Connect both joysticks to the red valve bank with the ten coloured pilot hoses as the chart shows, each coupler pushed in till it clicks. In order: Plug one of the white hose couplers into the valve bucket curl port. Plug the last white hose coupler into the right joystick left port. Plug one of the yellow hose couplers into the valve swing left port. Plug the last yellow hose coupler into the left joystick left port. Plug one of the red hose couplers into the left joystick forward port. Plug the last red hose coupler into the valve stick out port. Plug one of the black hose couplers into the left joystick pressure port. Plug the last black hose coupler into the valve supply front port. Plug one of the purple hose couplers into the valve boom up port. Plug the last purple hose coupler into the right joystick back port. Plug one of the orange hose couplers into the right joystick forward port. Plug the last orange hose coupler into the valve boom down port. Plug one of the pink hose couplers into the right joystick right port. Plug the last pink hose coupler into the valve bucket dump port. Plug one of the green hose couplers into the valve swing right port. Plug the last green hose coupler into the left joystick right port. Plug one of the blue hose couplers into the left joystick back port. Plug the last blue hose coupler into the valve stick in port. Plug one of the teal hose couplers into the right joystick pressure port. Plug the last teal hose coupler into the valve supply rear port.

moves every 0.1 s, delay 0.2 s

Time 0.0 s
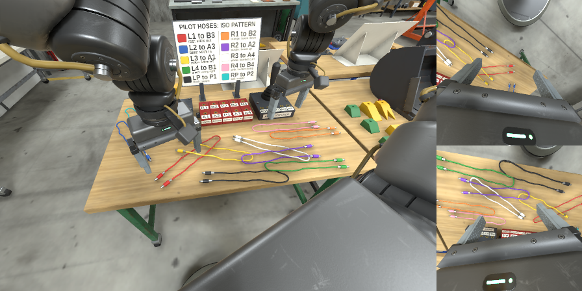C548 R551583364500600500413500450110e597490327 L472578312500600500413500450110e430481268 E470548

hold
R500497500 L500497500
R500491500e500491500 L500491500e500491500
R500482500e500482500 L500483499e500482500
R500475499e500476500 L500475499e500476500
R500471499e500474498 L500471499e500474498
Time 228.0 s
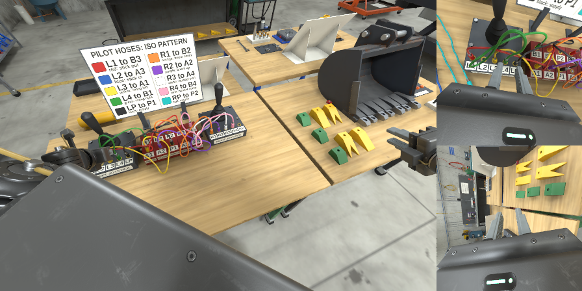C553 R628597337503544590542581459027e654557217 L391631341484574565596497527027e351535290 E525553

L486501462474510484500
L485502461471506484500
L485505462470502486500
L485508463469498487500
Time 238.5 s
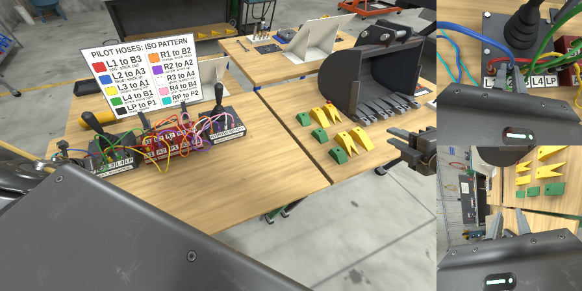C553 R628596337503544590542581459027e654557217 L369653347489574566599500516013e352542298 E525553

hold
hold
L500504501
L500505501
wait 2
L500507501
L500510500498500500500
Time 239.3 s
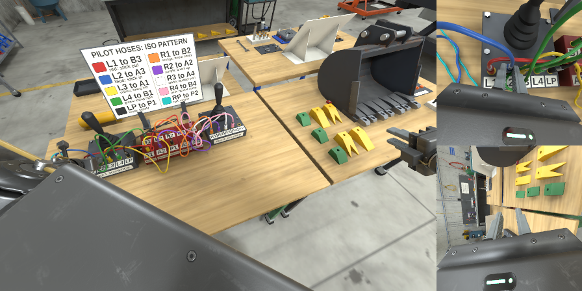C553 R628597337503544590542581459027e653557218 L369653348489574567599500516013e352542298 E525553

L500512500
L500512500497501500500
L500514500
L500516500
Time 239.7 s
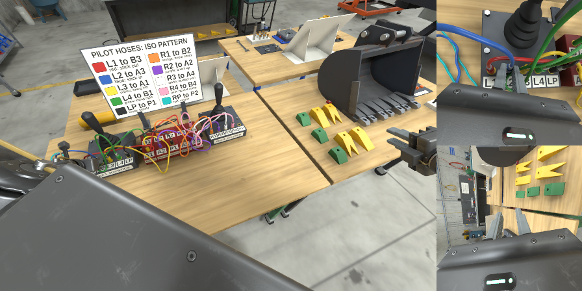C553 R628597337503544590542581459027e653557218 L369654348489574566599500516013e352543299 E525553

hold
hold
L500506500498500500500
L500502500499500500500
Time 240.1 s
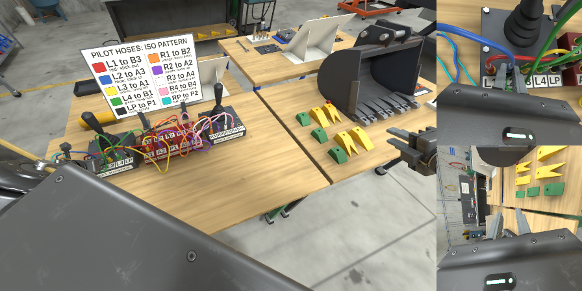C553 R628597337503544590542581459027e653557218 L369656348489574566599500516013e352545300 E525553

L500501501500500500500
hold
hold
hold
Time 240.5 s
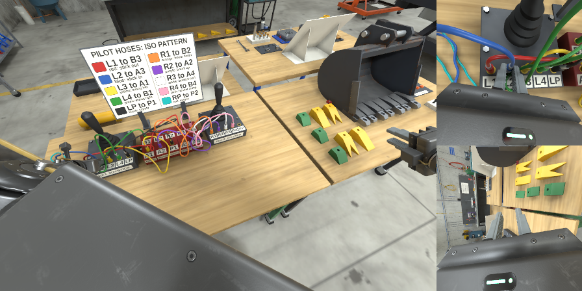C553 R628596337503544590542581459027e654557217 L370656347489574566599500516013e353544299 E525553

hold
L500501501500500500510
hold
hold
hold
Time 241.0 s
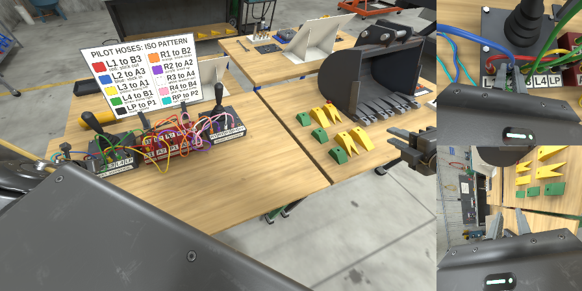C553 R628596337503544590542581459027e654557217 L370656347489574566599500516013e353545299 E525553

hold
hold
L501498497
L502493492
L503481485500500500504
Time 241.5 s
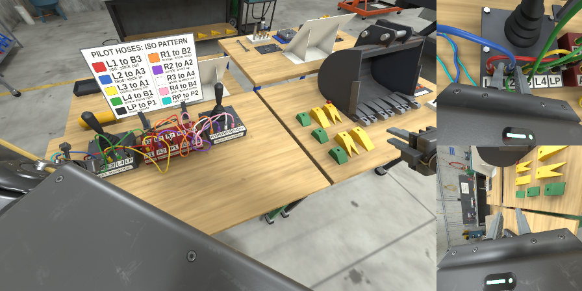C553 R628596337503544590542581459027e654557217 L369656347489574566599500516023e353545299 E525553

L504468476e495471481
L504456473500501500500
L503449476499501499500
L501455480496503498500
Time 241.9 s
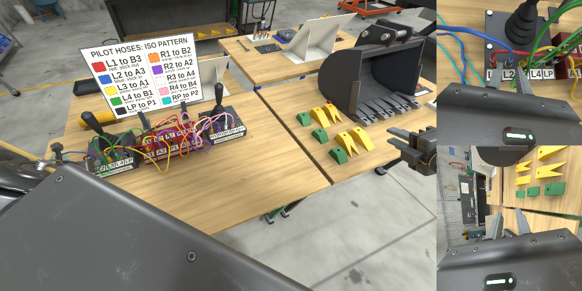C553 R628596337503544590542581459027e654557217 L371647340489574566599500516027e352539295 E525553

L500467481492506495500
L499482478486509493500
L497492471480510490500
L495498465475509489500
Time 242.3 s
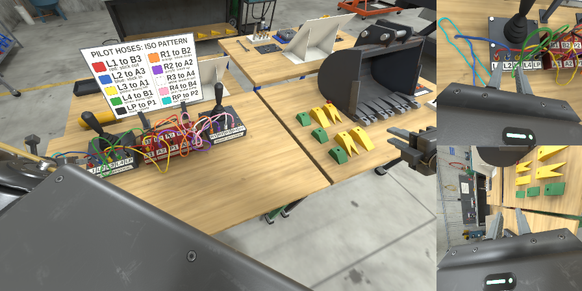C553 R628596337503544590542581459027e654557217 L371631332496579561599497511027e353519286 E525553

L494501462471507489500
L493503462470503490500
L492507462469500491500
L493511462468496492500
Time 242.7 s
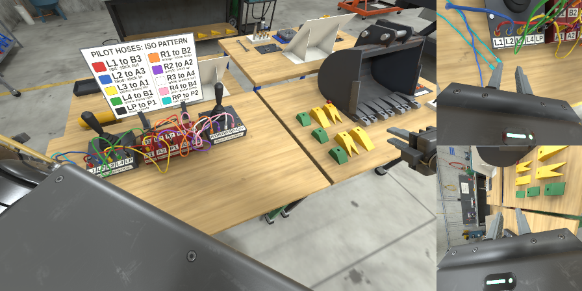C553 R628596337503544590542581459027e654557217 L370630319513594533599485503027e361503288 E525553

L493514462467494493500
L493516464467491495500
L492516464467488496500
L493515465467486498500
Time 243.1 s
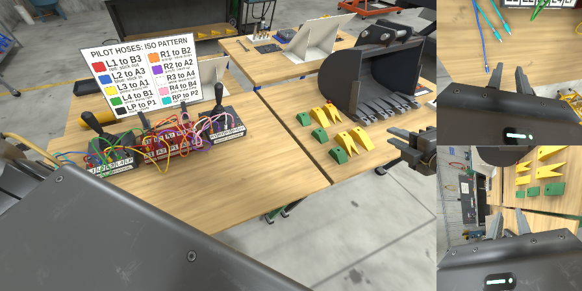C553 R628596337503544590542581459027e654557217 L367634305523597493596478516027e364503297 E525553

L494514465467484499500
L495517468470484500500
L496523473474485501500
L497531481482488501500
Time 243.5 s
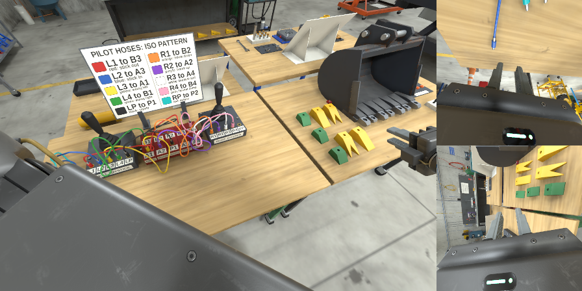C553 R628596337503544590542581459027e654557217 L365640291531585458590488542027e363515307 E525553

L498538488489493501500
L499537494495497501500
L500529498
L500517500
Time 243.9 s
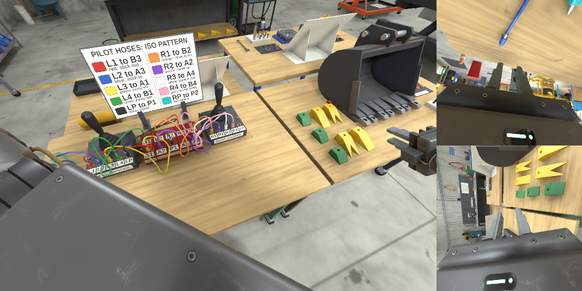C553 R628596337503544590542581459027e654557217 L364652284538575445583499556027e359535309 E525553

L500507500500500500500
hold
L500500500
hold
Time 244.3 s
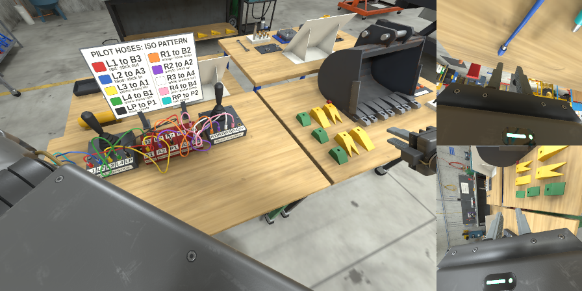C553 R628596337503544590542581459027e654557217 L364658284538574445583500556027e357544308 E525553

hold
L497506496500507500500
L493511491500514500500
L491514488500518500500
L491515489500518501500
L495517493500512501500
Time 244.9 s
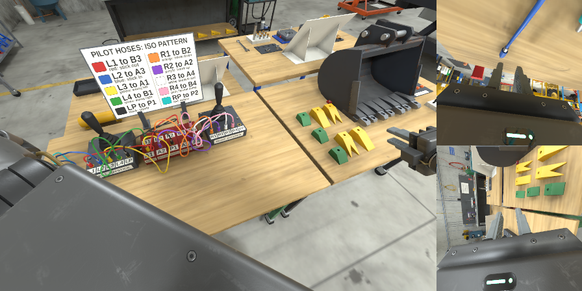C553 R628596337503544590542581459027e654557217 L363660283533574442587500549027e357546308 E525553

L498518497
L500515499500501500500
L500511500
hold
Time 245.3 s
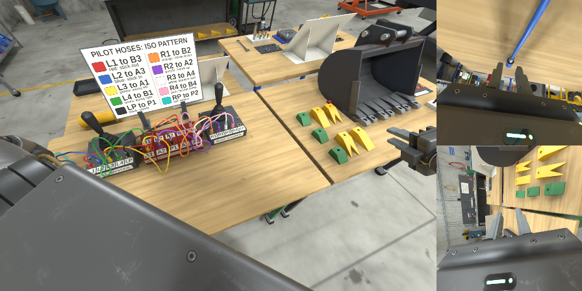C553 R628596337503544590542581459027e654557217 L361666280523574437594500534027e356554307 E525553

L500502500
hold
L500500500500500500473
hold
hold
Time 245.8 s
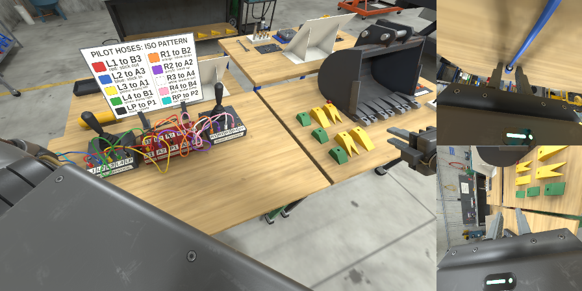C553 R628596337503544590542581459027e654557217 L360670280523574437594500534027e356557306 E525553

hold
hold
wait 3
L500495500
L500488500
